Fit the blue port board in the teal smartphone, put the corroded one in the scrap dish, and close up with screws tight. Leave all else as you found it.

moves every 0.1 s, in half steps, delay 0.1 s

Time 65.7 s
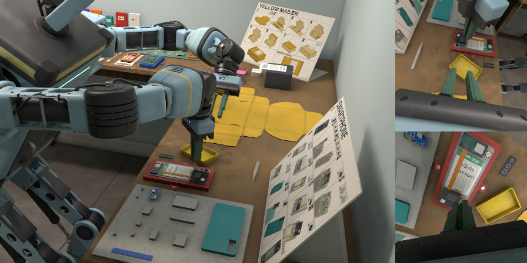C529 R507656489500600499450500586008e464591427 L520643527478571433405500531020e482609623

R500504500501380502500e500504500
R500504500501382502500
R500504500500382500500
R497504499500382500500
R497504499500382500500
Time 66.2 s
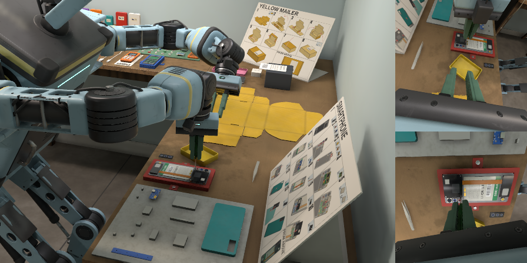C529 R507656489500600500400500492008e464593427 L520643527478570433405500531020e481608623

R499504498498384501500
R499504498498386501500
R500504500500388500500
R499504498500388500500e499502496
R499504498500388500500
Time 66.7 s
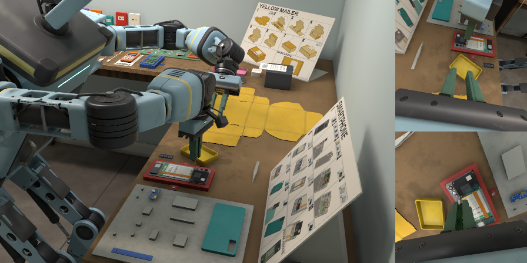C529 R507656489500600500460500408008e464596426 L520643527478570432405500531020e481608623

R500498500500420500500
R500490500
R500488500500526500500
R500492500500578500500
R501498502500606500500
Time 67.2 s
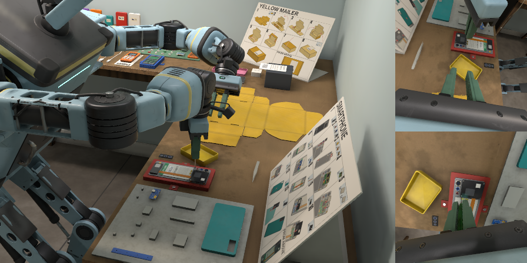C529 R507654489500600500507500400008e464595426 L520643527478570432405500531020e481608623

R501500502500612500500e499486503
R501500502500614500500
R503500501500616500500
R502502499500618500500
R502498499500618500500
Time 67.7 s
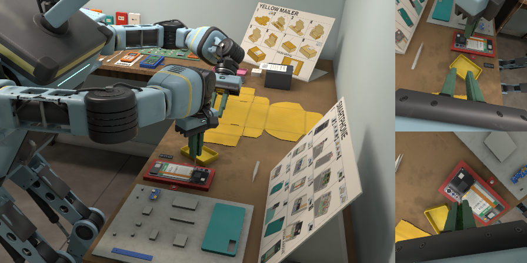C529 R507654489499600500417499445008e464593427 L520643527478570432405500531020e481607623

R500498500500618500500
R500500500500620500500e498484501
R502500499499620498500
R502500499499618498500
R499500498502618499500
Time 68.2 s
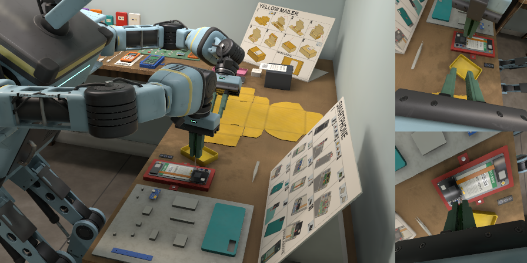C529 R507654489500600499414500551008e464590427 L520643527478570433405500531020e481608623

R499500498502618499500
R501500497500620500500
R502500499500618500500e499486504
R500500500500618500500
R499500498500618500500
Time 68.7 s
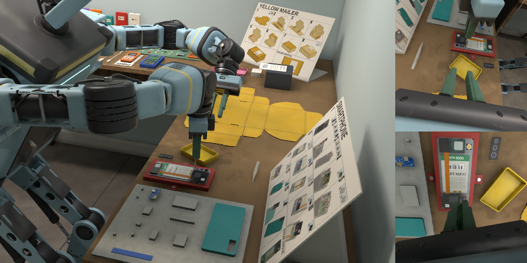C529 R507654489500600500509500600008e464588427 L520643527478570433405500531020e481607623

R499502498500618500500
R499500498502618499500e498478505
R497500499500592500500
R498498501500546500500
hold
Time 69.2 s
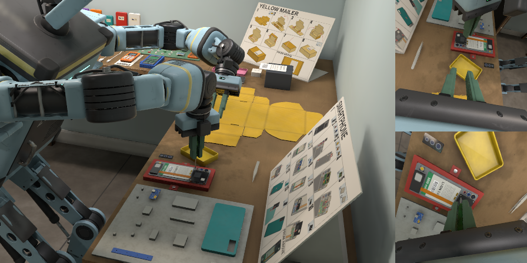C529 R507654489500600500591500543008e463584428 L520643527478570433405500531020e481608623

hold
hold
hold
R500508500
R499516498500492500500
R500514500500450500500
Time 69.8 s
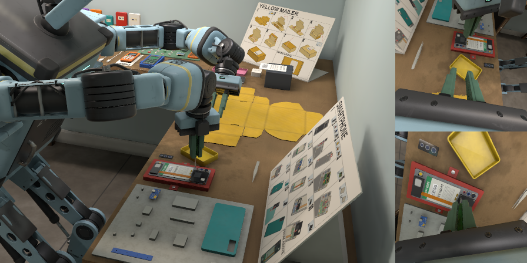C529 R507654489500600500593500538008e463584428 L520643527478570432405500531020e481608623

R503504501500406500500
R503504501500386500500
R501504502500380500500
R501504502500380500500
R501504502500380500500
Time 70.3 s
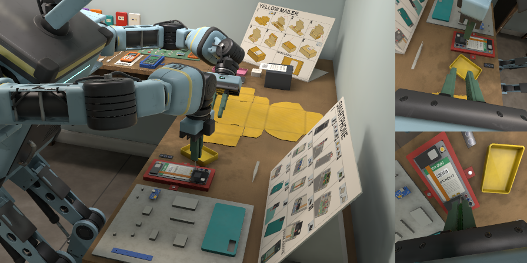C529 R507656489500600500536500593008e464588428 L520643527478570433405500531020e481608623

R501504502500380500500
R499504503500380500500
R498504501500380500500e502508499
R498504501501380502500
R498504501501382502500
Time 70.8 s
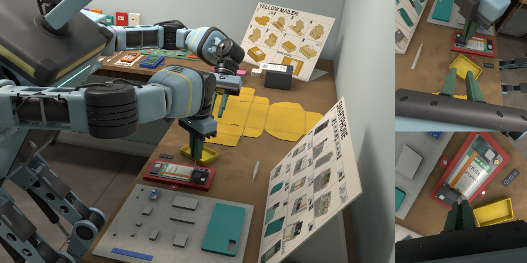C529 R507656489500600500424500565008e464591427 L520643527478570433405500531020e482608623

R498504501500380500500
R498504501500380500500e499504496
R498504501500382500500
R500504500498380501500
R500504500498380501500
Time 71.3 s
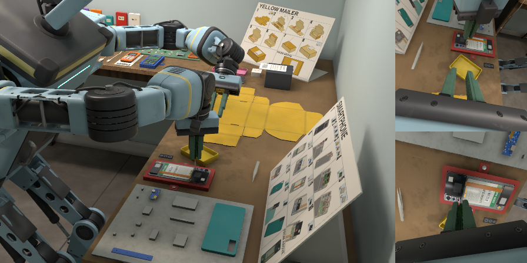C529 R507656489500600500404500471008e464593426 L520642527478570432405500531020e481608623

R499504498501384502500
R499504498501386502500
R499504498500386500500
R500504500500390500500e500502500
R500498500500426500500
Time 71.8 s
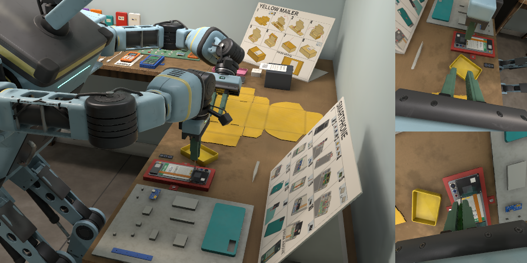C529 R506656489500600500482500402008e464595426 L520643527478570432405500531020e481608623

R500490500
R500488500500532500500
R500492500500582500500
R501498502500606500500
R501500502500612500500
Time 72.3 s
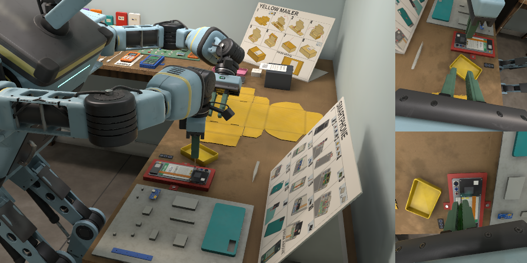C529 R506654489500600500485500401008e464594426 L520643527478570432405500531020e481608623

R501500502500614500500e499486503
R501500502500616500500
R503500501500618500500
R502502499500620500500
R502500499502618499500
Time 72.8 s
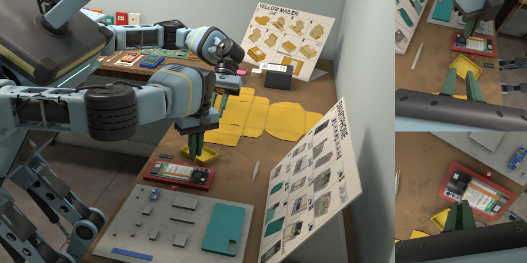C529 R507654490500600500406499467008e464592427 L520643527478570432405500531020e481607623

R502498499502618499500
R501498497500618500500e498484501
R502500499500618500500
R500500500500620500500
R501500497500618500500
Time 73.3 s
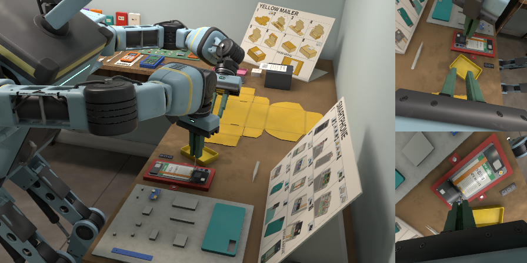C529 R507654489500600500429500571008e464589427 L520643527478570433405500531020e481608623

R501500497500618500500
R499500498500618500500e499484503 Le500502500
R499500498500618500500
R499500498500618500500
R499500498500620500500
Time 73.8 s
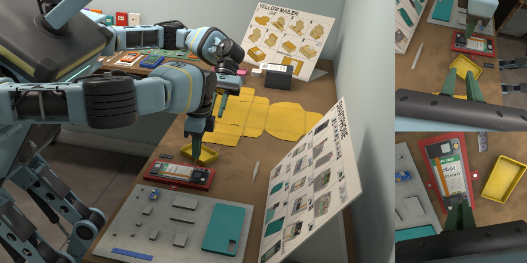C529 R507654489500600500533500594008e463586428 L520643527478570432405500531020e481608623

R497500499500618500500e498480507
R498500501500588500500
R500500500500540500500
hold
hold
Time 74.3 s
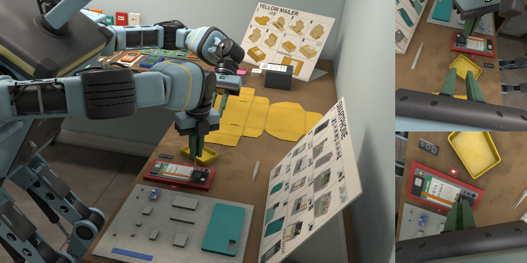C529 R507654489500600500593500538008e463583429 L520643527478570432405500531020e481608623

hold
R498508501
R498514501500492500500
R500512500500450500500
R503504501500406500500
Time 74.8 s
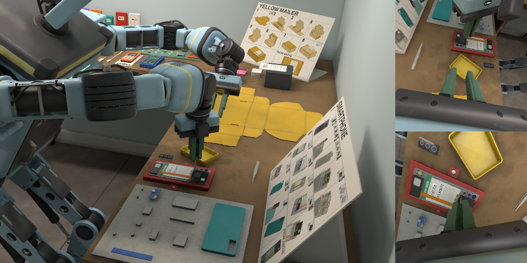C529 R507656489500600500590500544008e463584429 L520643527478570433405500531020e481608623

R503504501500386500500
R501504502500380500500
R501504502500380500500
R501504502500380500500
R501504502500380500500e502510499
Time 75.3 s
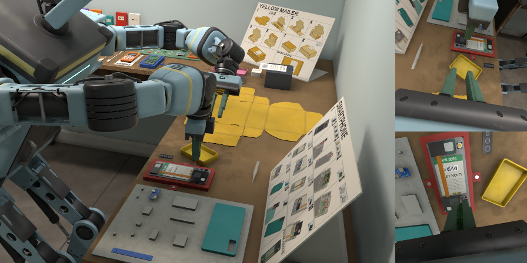C529 R507656489500600499493501600008e464589428 L520643527478570433405500531020e481608623

R501504502500380500500
R499504503500380500500
R498504501500380500500
R498504501501380502500
R500504500501380502500e502510499
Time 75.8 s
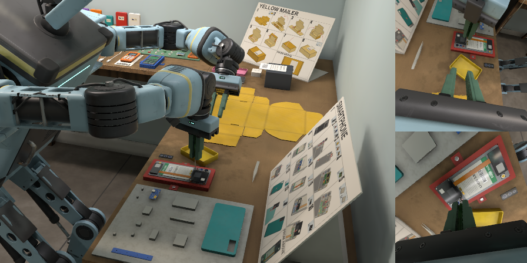C529 R507656489500600499412501547008e464591427 L520643527478570432405500531020e481608623

R500504500500380500500
R498504501500380500500
R498504501500380500500
R500504500500380500500e499506498
R499504498500384500500
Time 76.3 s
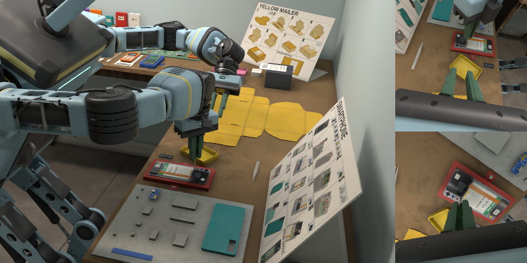C529 R507656489500600500419500441008e464593426 L520642527478570433405500531020e482609623

R499504498500386500500
R499504498498386501500
R499504498498390501500
R500496500498426501500
R500488500
